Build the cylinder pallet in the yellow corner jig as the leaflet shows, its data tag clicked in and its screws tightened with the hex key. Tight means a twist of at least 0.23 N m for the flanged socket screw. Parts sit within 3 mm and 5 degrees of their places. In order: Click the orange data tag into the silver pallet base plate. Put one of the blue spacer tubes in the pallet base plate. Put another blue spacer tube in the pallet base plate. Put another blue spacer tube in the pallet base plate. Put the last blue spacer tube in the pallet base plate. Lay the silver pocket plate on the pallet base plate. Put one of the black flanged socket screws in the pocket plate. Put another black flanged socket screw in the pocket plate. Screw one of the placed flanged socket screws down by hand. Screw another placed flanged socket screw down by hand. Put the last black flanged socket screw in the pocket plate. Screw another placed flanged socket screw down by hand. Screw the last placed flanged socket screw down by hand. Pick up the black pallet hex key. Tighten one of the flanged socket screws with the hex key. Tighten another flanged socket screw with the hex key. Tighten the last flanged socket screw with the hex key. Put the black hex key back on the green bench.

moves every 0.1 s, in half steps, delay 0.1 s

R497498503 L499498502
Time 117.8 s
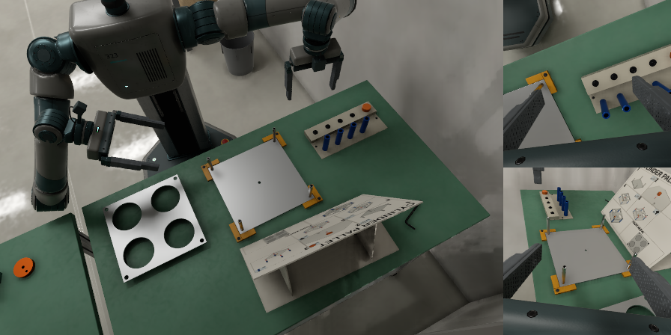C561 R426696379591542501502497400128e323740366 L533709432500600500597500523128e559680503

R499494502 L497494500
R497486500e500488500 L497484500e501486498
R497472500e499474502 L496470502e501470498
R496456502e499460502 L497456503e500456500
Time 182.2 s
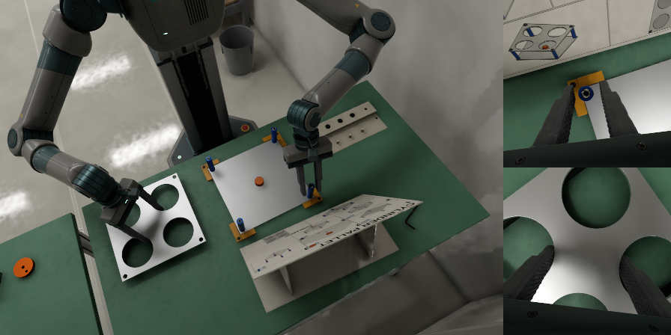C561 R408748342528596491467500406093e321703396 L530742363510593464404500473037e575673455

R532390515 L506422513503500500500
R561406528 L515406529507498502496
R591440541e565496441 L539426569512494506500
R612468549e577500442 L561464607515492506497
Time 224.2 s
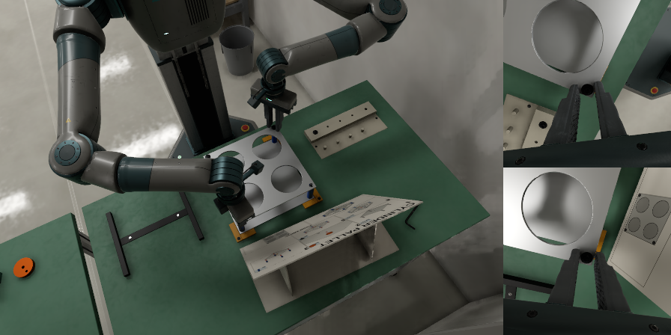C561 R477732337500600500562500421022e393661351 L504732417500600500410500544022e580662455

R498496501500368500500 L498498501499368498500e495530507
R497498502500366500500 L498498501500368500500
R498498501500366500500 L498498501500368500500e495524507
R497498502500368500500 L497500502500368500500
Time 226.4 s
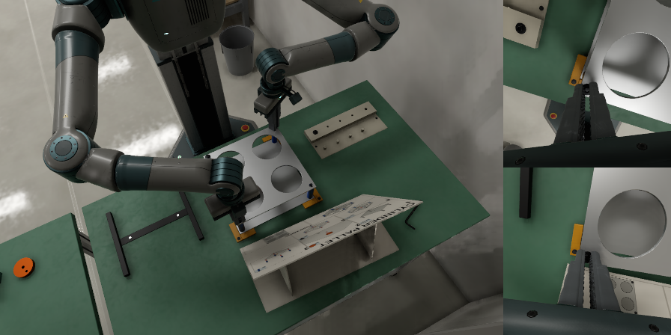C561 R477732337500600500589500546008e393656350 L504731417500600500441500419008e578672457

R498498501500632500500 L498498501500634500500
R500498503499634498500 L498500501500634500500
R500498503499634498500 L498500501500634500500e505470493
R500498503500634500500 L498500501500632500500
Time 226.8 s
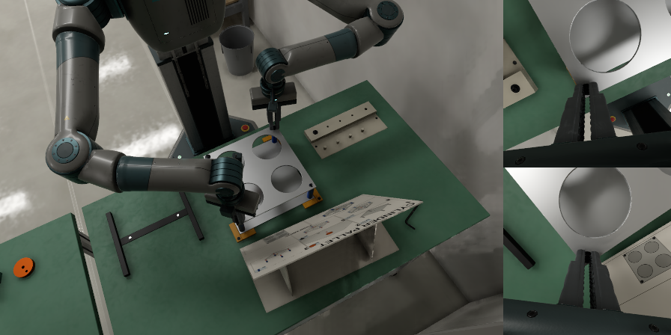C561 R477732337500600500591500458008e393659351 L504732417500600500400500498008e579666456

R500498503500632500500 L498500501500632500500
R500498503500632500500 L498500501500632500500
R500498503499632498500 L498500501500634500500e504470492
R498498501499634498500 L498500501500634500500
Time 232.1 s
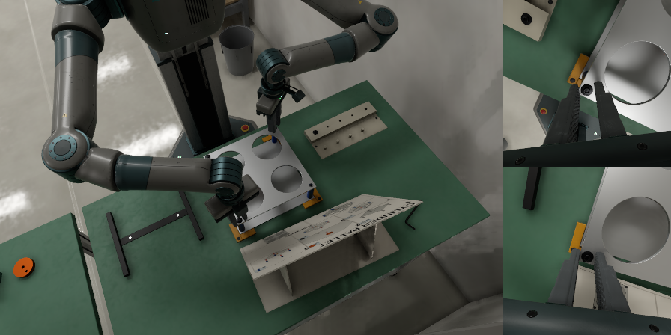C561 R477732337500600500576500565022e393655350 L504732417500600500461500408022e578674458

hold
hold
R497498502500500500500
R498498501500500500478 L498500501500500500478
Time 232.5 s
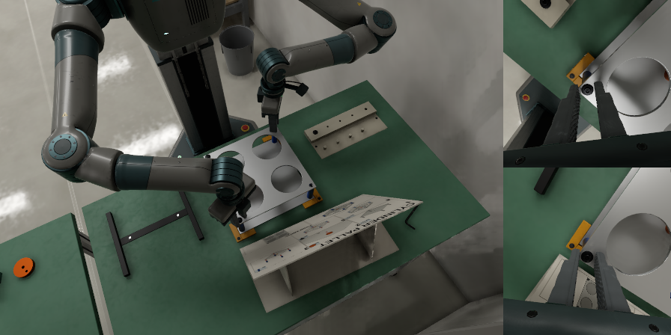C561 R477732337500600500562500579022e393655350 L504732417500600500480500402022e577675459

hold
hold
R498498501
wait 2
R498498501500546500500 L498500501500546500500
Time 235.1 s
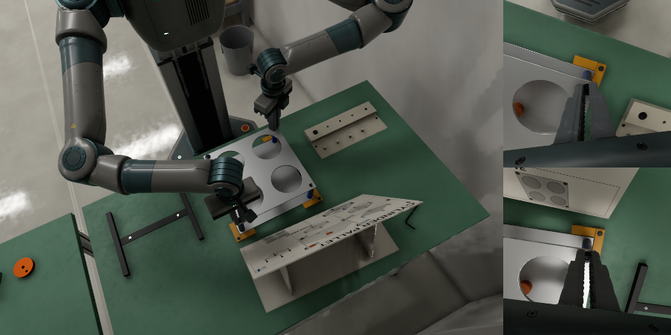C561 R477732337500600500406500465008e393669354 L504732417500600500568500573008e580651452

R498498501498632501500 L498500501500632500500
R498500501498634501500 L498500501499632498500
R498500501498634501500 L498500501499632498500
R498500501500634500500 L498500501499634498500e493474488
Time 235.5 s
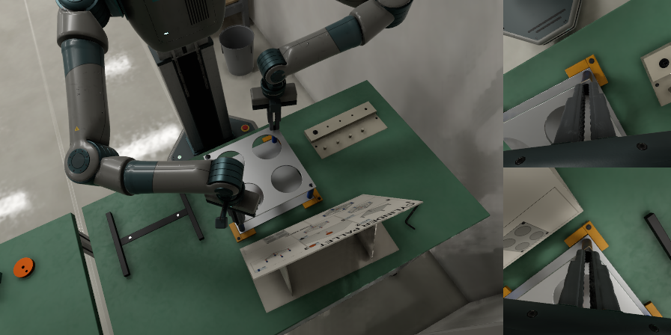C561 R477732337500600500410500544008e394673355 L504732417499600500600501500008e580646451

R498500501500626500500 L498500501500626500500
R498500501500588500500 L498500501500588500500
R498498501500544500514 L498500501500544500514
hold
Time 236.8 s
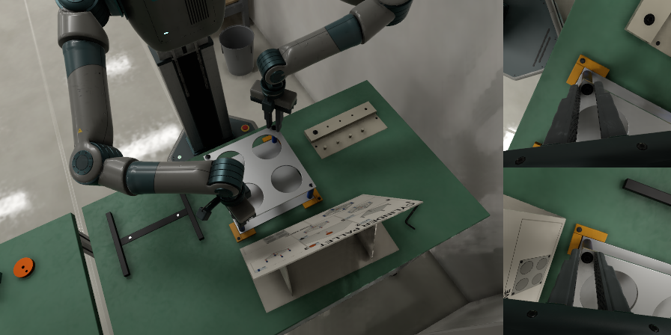C561 R477732337499600500434499575022e395675356 L504732417500600500593500463022e580645450

R498498501500374500500 L498498501500370500500
R498498501500374500500 L498498501500370500500e499524506
R498498501500374500500 L498500501500368500500
R498498501500374500500 L498498501500368500500
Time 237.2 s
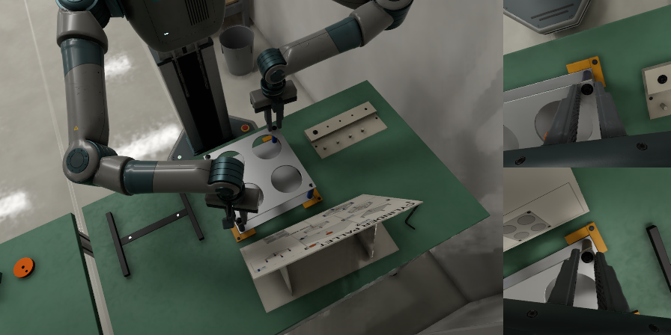C561 R477732337500600500400500508022e394671354 L504732417500600500591500541022e580649452

R498498501500374500500 L498498501500370500500
R498498501500374500500 L500498503499370498500
R500498503502374499500 L498500501499370498500e499528506
R500498503500374500500 L498498501500370500500
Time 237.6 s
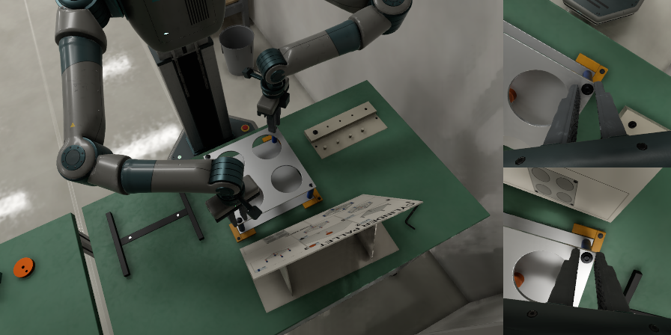C561 R477732337500600499423499436022e393667353 L504732417500600500534500594022e580654453

R498498501500374500500 L497498502498370501500
R498496501500374500500 L498498501498368501500e499524508
R498498501500374500500 L498500504500376500500
R498498501500374500500 L498498501500414500500
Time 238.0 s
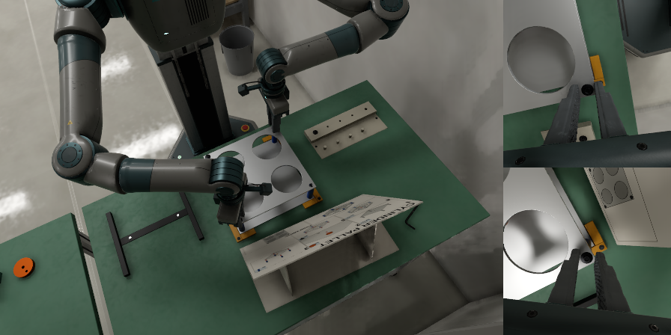C561 R477732337500600499481499402022e393663352 L504732417500600500465500594022e580659454

R498498501500374500500 L498498501500456500500
R497498502501374502500 L498498501
R497498502501374502500
R500498503500374500500
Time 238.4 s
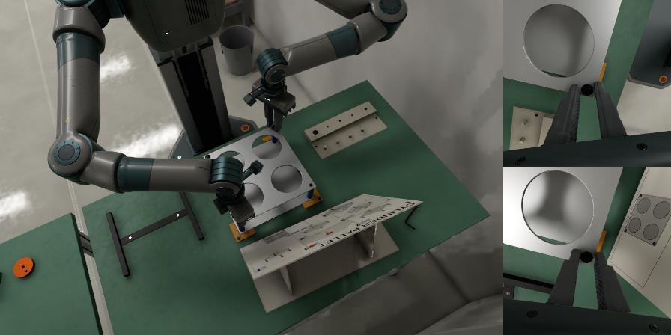C561 R477732337500600499563499422022e393660351 L504732417500600500425500566022e580661455

R500498503500382500500
R498498501500418500500
R498498501500458500500
hold
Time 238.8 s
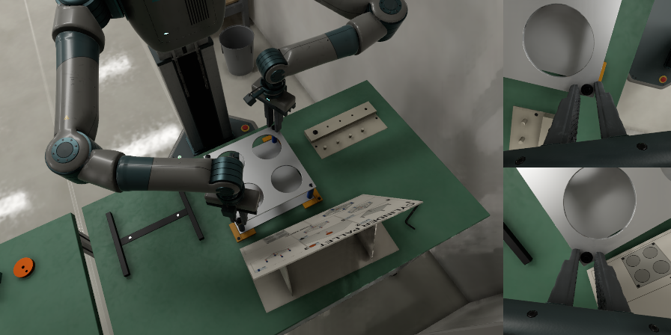C561 R477732337500600500598500481022e393658351 L504732417500600500425500566022e580661455

hold
hold
R498498501500500500478 L498498501499500498478
hold
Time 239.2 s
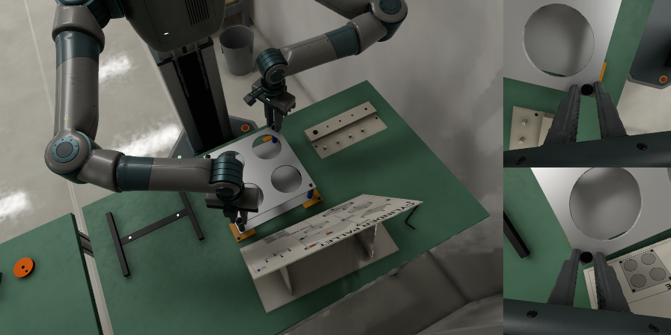C561 R477732337500600500599500486022e393658351 L504732417500600500425500566022e580661455

hold
hold
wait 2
R498498501500542500500 L498498501500546500500
R498498501500584500500 L498498501500592500500
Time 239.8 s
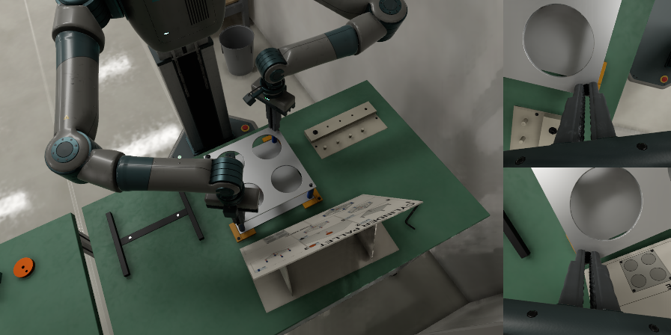C561 R477732337500600500599500486008e393658351 L504732417501600499425501566008e580661455

R498498501500614500500 L498498501500624500500e503472495
R498498501499620498500 L498498501500630500500
R498498501499622498500 L498498501502632499500
R498498501499624498500 L498498501502632499500
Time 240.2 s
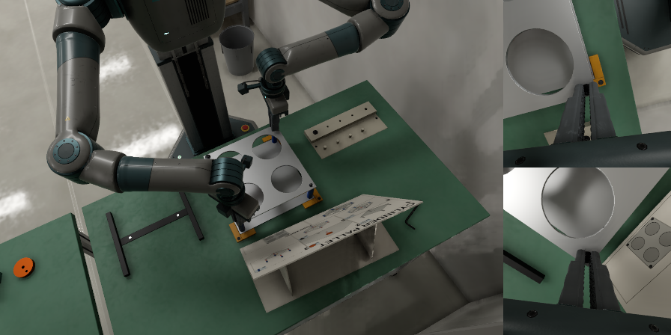C561 R477732337500600500575500434008e393660351 L504732417500600499479501598008e580657454

R498498501500624500500 L498498501502634499500e500472490
R498498501500624500500 L498500501500634500500
R498498501500622500500 L498500501500634500500e501466492
R498498501499622498500 L498500501500634500500
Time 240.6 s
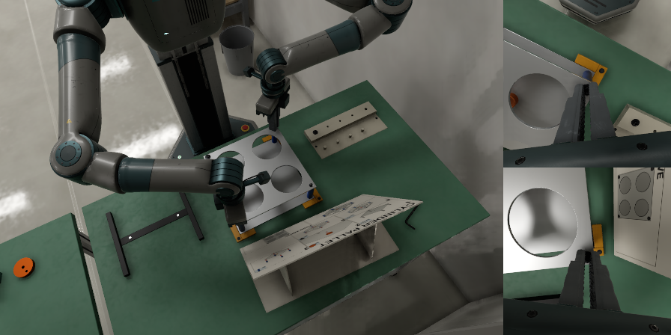C561 R477732337500600500509500400008e393662352 L504732417500600500557500582008e580652452

R498498501499622498500 L498500501499634498500
R498498501499622498500 L498500501499634498500
R498498501500624500500 L498500501499632498500
R498498501500624500500 L498500501500632500500e493470488
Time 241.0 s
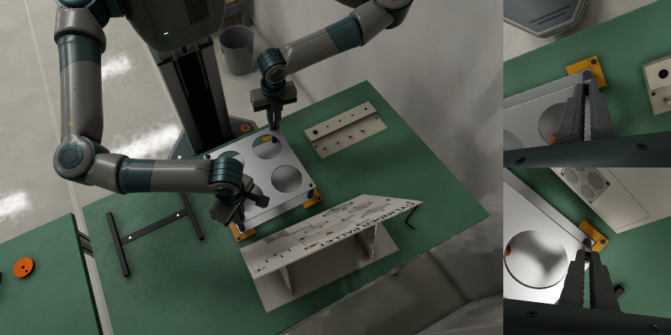C561 R477732337500600500439500421008e393666352 L504732417500600500599500514008e580647451

R498498501500624500500 L498500501502634499500
R498498501500622500500 L498500501500626500500
R498498501500622500500e510528510 L498500501499588498500
R498498501500616500500 L498500501499544498500
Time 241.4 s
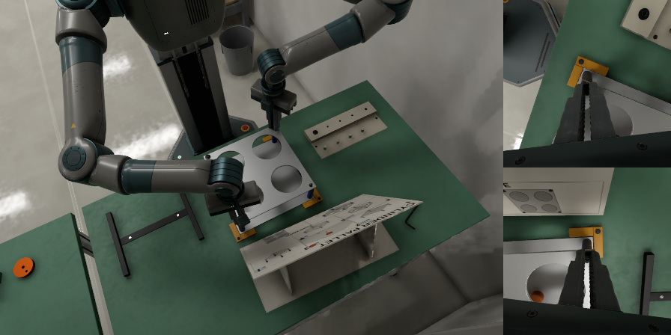C561 R477732337500600500403500475008e393669354 L504732417500600500584500446008e579642449

R498498501500582500500
L498498501500502500500
hold
hold
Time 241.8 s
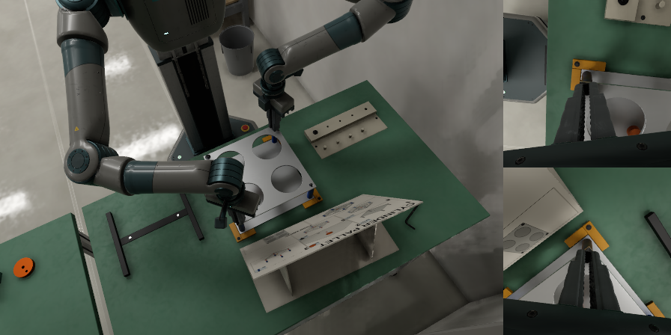C561 R477732337500600500407500537008e394673355 L504732417500600500565500424008e579641449

hold
R498498501498500501514 L498498501500500500514
hold
hold
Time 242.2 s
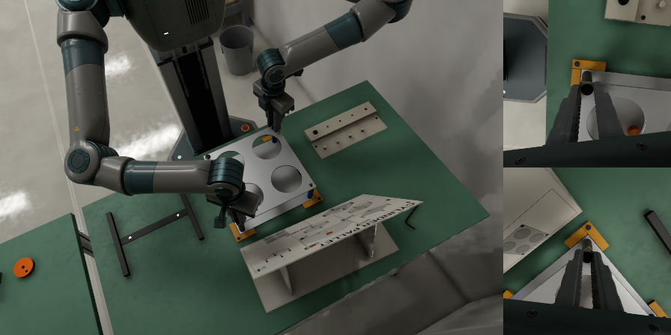C561 R477732337500600500408500538021e394673355 L504732417500600500565500424022e579641449

hold
R498494501 L500496503
R498486501 L500490503
R498480501500488500500 L502484503
R498476504500466500500 L504482502
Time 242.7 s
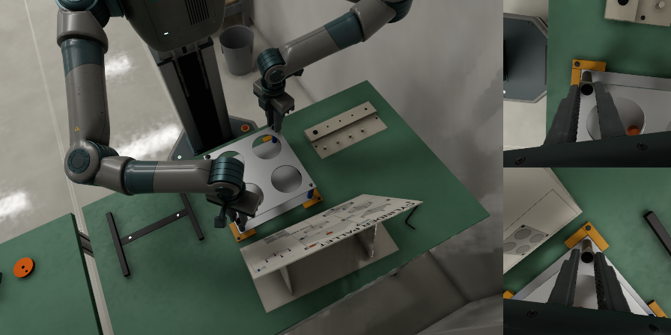C561 R477731337500600500408500538022e394672355 L504732417500600500565500424022e579641449

R496476508500436500500 L504482502500488500500
R491476515500408500500 L504482502500466500500
R486478524502390499500 L508484504500438500500
R482478532502380499500 L519490505500410500500e513506523
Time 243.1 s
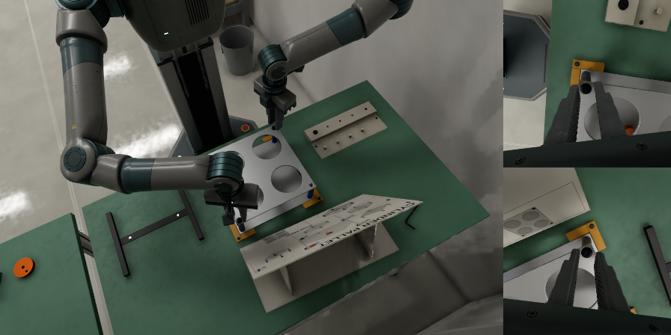C561 R477728338500600499400500506022e393669353 L505729417500600500571500429022e580639450

R481480538500378500500 L531496506500392500500e519510534
R479482542500378500500 L538498506500382500500e521512539
R477488549501378502500 L541498506500380500500e525512544
R475492553501378502500 L541498506500380500500e519512541
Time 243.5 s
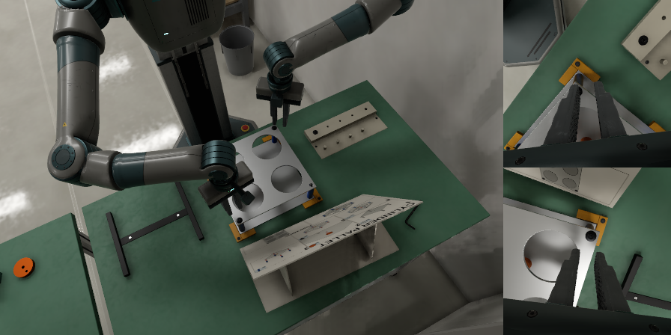C561 R473724344500600499422500437022e389665352 L510727417500600500598500482022e583641456

R472498558501378502500 L539502507500382500500e522516544
R470498559501378502500 L542506508500382500500e520516545
R470498559503378500500 L545514508500380500500
R472498558503378500500 L545516508499380498500
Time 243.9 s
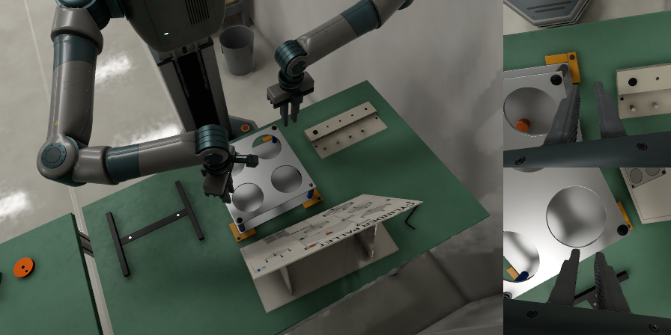C561 R469724354500600499486499401022e385663351 L518728418500600500585500553022e587643464

R473498559503378500500 L545516508499380498500
R470498559500378500500 L545516508500380500500
R470498559500378500500 L543516507500380500500e512520541
R470498559501378502500 L538520506500382500500e509518534
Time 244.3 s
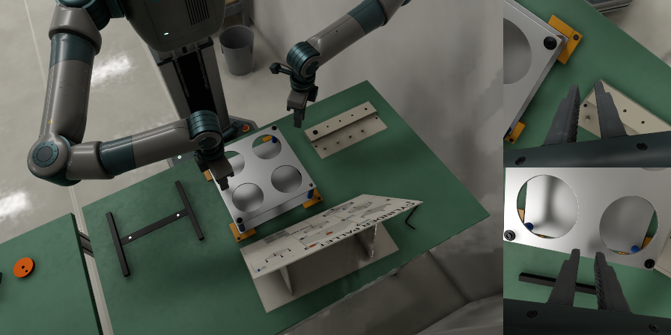C561 R464724364500600499558499418022e381661351 L526731420500600500527500596022e590647472

R470500559501378502500 L531522506500382500500e507516528
R470500559501378502500 L528524506500380500500
R471498556501378502500 L527522505499380498500
R472498555501378502500 L529522505499380498500
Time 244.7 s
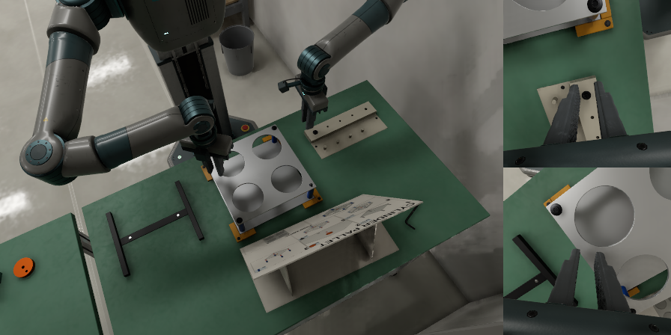C561 R459724374500600499598500480022e378659350 L532735421500600500456500590022e592650478

R474498551501378502500 L527520505499382498500
R476500550501378502500 L519516505500380500500e502518519
R478500543501378502500 L514514504500380500500e500516513
R478500540501378502500 L510512503500380500500e500514510
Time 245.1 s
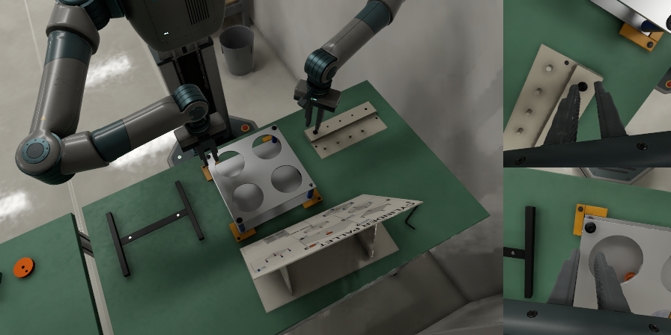C561 R455724383500600499585500552022e377657350 L537739421500600500407500537022e592655483

R482502532500378500500 L508512501499392498500
R487506526500378500500 L508510501499408498500
R491510517500388500500 L507508502499436498500
R493510513501404502500 L504504502500466500500
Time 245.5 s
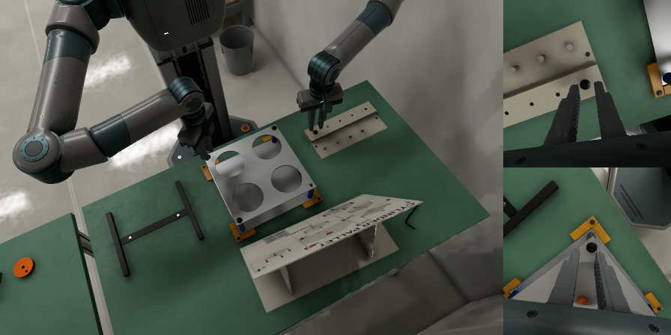C561 R452724389500600499527501596022e377655350 L539741421500600500404500471022e592658485

R493508511501434502500 L501500502500488500500
R495504507500464500500
hold
hold
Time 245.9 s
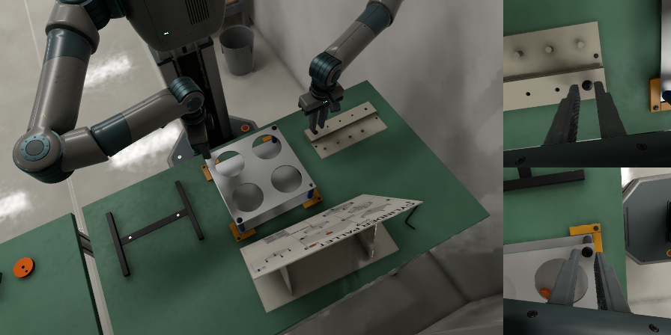C561 R451726391500600500481500598022e378654350 L540742421500600500410500457022e592659486

hold
L497512502500500500494
L498526504
L498534504
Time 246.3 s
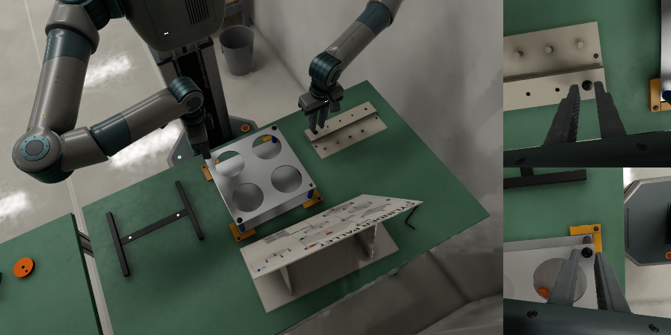C561 R451726391500600499479501598022e378654350 L540742421500600500410500457016e592659486

L497530502
L497520502
hold
hold
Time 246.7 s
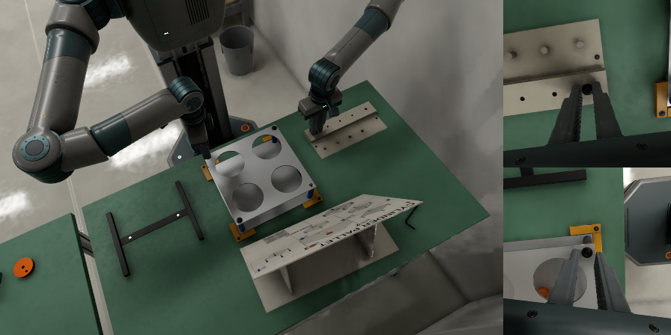C561 R451726391500600499480501598022e378654350 L540748422500600500410500457016e592662486

hold
L497498500500500500484
hold
hold
